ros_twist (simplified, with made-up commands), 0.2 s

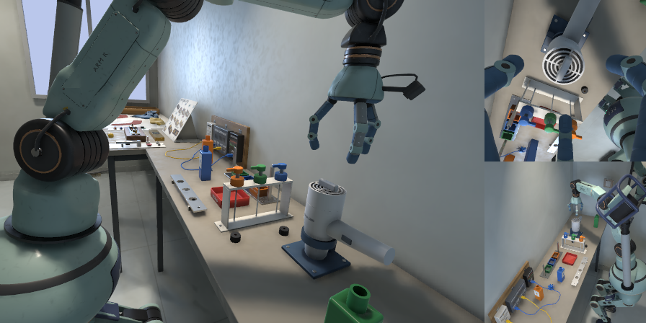R 451 -265 260, 0 0 -100, -100 6 0, 96, tips 0 -56 146, 48 28 147, -48 28 147. Base. Camera 61 -588 351, 44 85 -28, 89 -44 8

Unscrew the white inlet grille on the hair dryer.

twist: {linear: {x: -0.001, y: -0.003, z: -0.020}, angular: {x: -0.01, y: -0.02, z: -0.67}}
gripper: {position: 0.096}
thumb: {thumb_x: 0.000, thumb_y: 0.000, thumb_z: 0.000}
index: {index_x: 0.000, index_y: 0.000, index_z: 0.000}
middle: {middle_x: 0.000, middle_y: 0.000, middle_z: 0.000}
cmd_vel: {linear: {x: 0.000, y: 0.000}, angular: {z: 0.00}}
